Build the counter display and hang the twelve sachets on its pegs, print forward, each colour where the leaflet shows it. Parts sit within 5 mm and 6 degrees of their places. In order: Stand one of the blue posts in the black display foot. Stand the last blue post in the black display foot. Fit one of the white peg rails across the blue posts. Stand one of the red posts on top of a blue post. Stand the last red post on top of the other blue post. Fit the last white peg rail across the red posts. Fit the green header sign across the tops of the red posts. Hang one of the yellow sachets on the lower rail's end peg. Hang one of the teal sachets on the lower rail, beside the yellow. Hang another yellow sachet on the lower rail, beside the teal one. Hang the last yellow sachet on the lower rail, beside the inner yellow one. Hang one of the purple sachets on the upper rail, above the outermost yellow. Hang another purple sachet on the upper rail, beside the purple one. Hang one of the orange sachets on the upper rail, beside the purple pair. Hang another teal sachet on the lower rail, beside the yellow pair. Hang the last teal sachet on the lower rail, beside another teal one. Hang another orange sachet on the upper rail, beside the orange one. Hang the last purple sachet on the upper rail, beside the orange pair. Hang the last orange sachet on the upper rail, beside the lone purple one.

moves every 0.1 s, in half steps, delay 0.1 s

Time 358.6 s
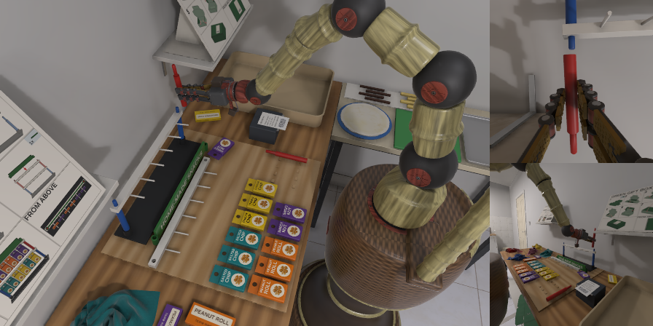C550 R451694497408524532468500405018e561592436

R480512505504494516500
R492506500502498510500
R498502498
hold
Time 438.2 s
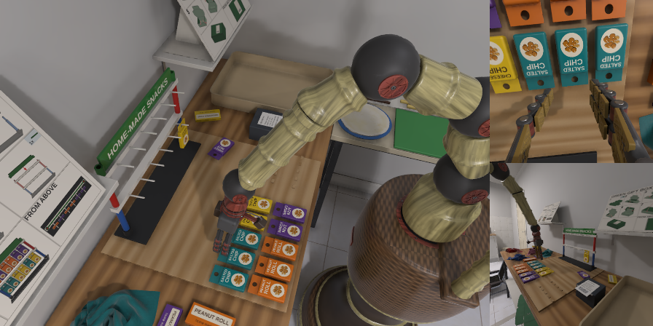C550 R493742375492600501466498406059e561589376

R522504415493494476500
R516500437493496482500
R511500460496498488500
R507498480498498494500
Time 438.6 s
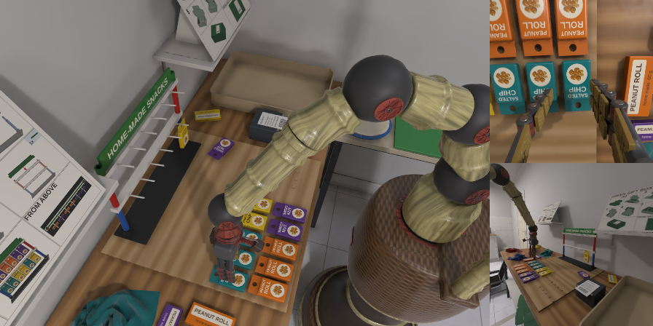C550 R496743359507600498470500405059e558592370

R506498492
hold
hold
hold
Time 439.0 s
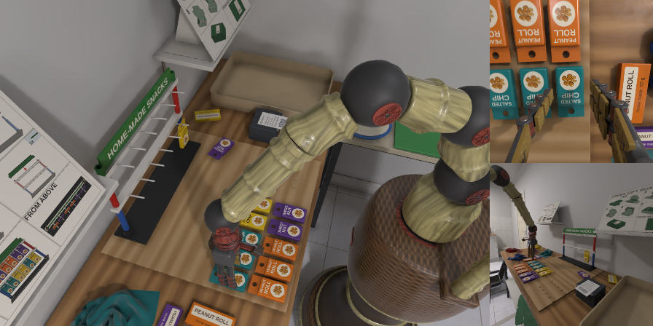C550 R497743357509600497470500405059e558592370

hold
hold
R502498502
R502498504
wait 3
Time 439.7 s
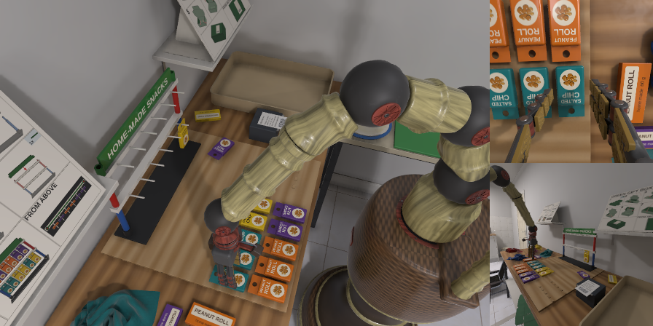C550 R497743358509600497470500405059e557592370

R504504500
R504514500
R506532500
R506542502
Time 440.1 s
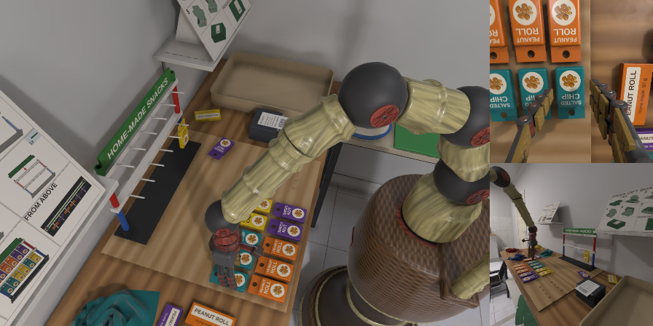C550 R497746357509600497470500405059e556594369

R508546502
R504536500
R506526500
R504514500
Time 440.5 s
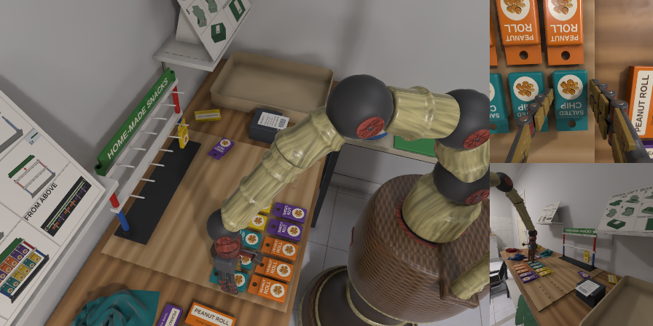C550 R498755357509600497470500405059e552600369

R504504502
hold
hold
R502496502500500500486
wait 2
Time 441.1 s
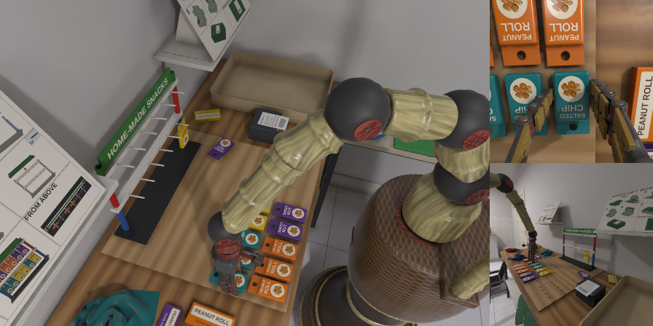C550 R498756357509600497470500405059e552600369

hold
hold
hold
hold
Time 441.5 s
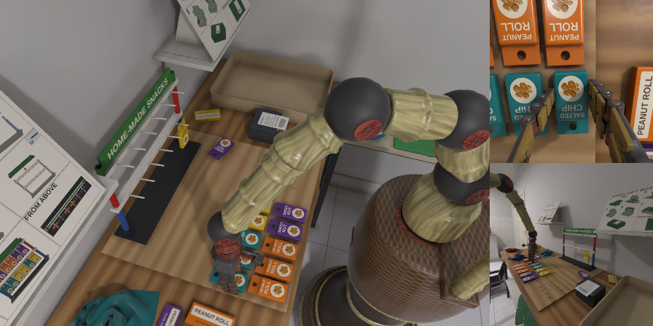C550 R498756357509600497470500405049e552600369

hold
R504492500500500500497
R504482500
R500464506500502504500
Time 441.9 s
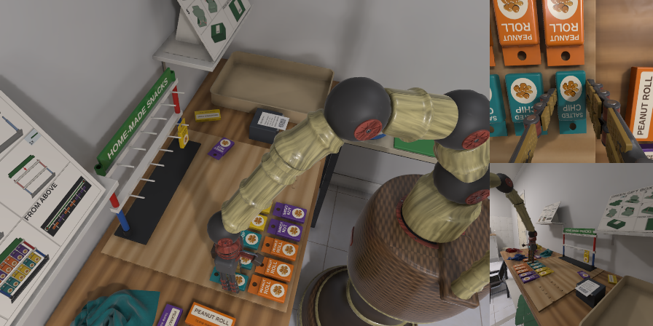C550 R498755357509600498470500405046e553599369

R495446518500502508500
R487440540500504516500
R476450567503506528500
R467466595503510538500
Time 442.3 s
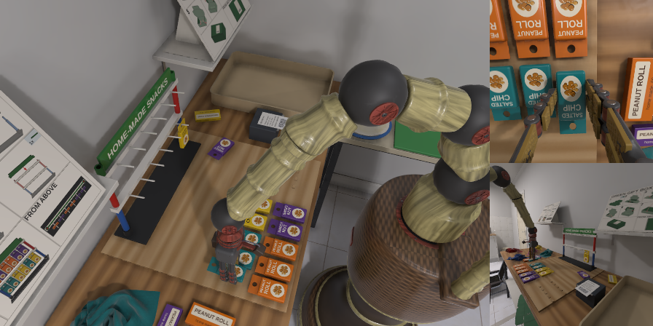C550 R495745364498600498468497405045e560591373

R457474615503510546500
R455478619503510548500
R461480609505510546500
R465482597507508540500
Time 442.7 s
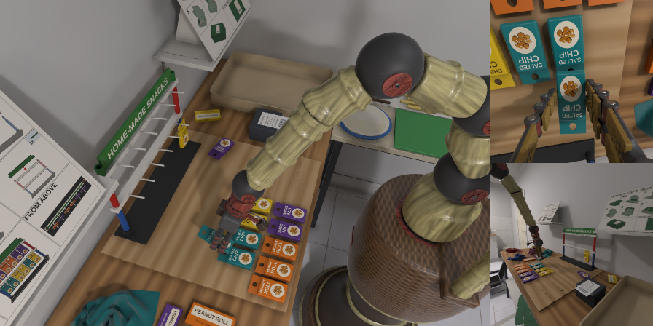C550 R487741387467594501463488408045e566587384

R470482581507506534500
R478486565507504526500
R486490556507504522500
R488490552507504520500
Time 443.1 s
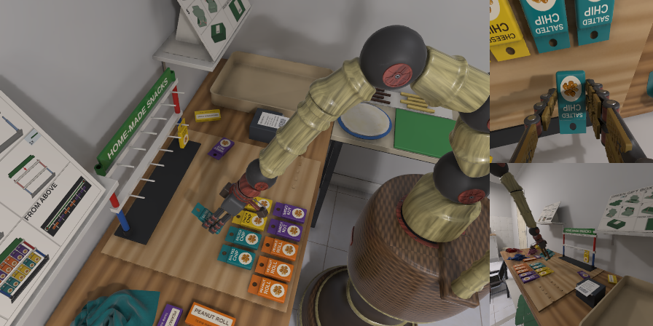C550 R481739399450586506463485408045e569588389

R487490550507504518500
R485490548507504518500
R480488573511506528500
R469484605517510540500
